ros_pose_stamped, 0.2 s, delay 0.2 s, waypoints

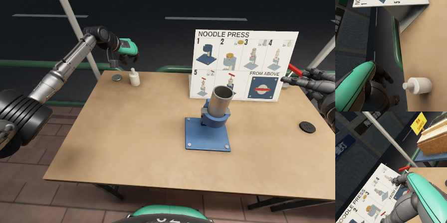R 481 -353 260, 85 51 -16, 50 -86 -9, 96, tips 15 -12 123, 21 106 124, 4 106 125, -13 107 122, -28 104 102. L 724 220 136, 43 24 -87, -50 87 -1, 16, tips 15 -25 124, 15 -69 126, 6 -43 74, -10 -40 66, -21 -39 60. Base. Head 3 47. Camera 112 5 523, 63 4 -78, 6 -100 0
right_pose: {position: {x: 0.4806, y: -0.3526, z: 0.2603}, orientation: {x: -0.744, y: -0.168, z: -0.614, w: 0.201}}
right_gripper: {position: 0.0960}
right_thumb: {thumb_x: 0.0150, thumb_y: -0.0120, thumb_z: 0.1231}
right_index: {index_x: 0.0211, index_y: 0.1057, index_z: 0.1242}
right_middle: {middle_x: 0.0040, middle_y: 0.1063, middle_z: 0.1253}
right_ring: {ring_x: -0.0125, ring_y: 0.1067, ring_z: 0.1216}
right_little: {little_x: -0.0281, little_y: 0.1044, little_z: 0.1022}
left_pose: {position: {x: 0.7236, y: 0.2197, z: 0.1361}, orientation: {x: -0.251, y: 0.933, z: 0.063, w: 0.249}}
left_gripper: {position: 0.0163}
left_thumb: {thumb_x: 0.0151, thumb_y: -0.0248, thumb_z: 0.1243}
left_index: {index_x: 0.0152, index_y: -0.0687, index_z: 0.1256}
left_middle: {middle_x: 0.0064, middle_y: -0.0434, middle_z: 0.0741}
left_ring: {ring_x: -0.0099, ring_y: -0.0401, ring_z: 0.0660}
left_little: {little_x: -0.0213, little_y: -0.0391, little_z: 0.0597}
base: {forward: 0.0000, left: 0.0000, turn_left: 0.000}
head: {pan: 0.057, tilt: 0.812}

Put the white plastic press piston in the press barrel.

right_pose: {position: {x: 0.4804, y: -0.3526, z: 0.2604}, orientation: {x: -0.744, y: -0.168, z: -0.614, w: 0.201}}
left_pose: {position: {x: 0.7235, y: 0.2184, z: 0.1291}, orientation: {x: -0.250, y: 0.933, z: 0.062, w: 0.250}}
left_gripper: {position: 0.0169}
left_thumb: {thumb_x: 0.0154, thumb_y: -0.0238, thumb_z: 0.1244}
left_index: {index_x: 0.0153, index_y: -0.0684, index_z: 0.1252}
left_middle: {middle_x: 0.0063, middle_y: -0.0437, middle_z: 0.0747}
left_ring: {ring_x: -0.0100, ring_y: -0.0402, ring_z: 0.0663}
left_little: {little_x: -0.0210, little_y: -0.0390, little_z: 0.0600}
base: {forward: 0.0003, left: 0.0004, turn_left: -0.001}
head: {pan: 0.055, tilt: 0.811}
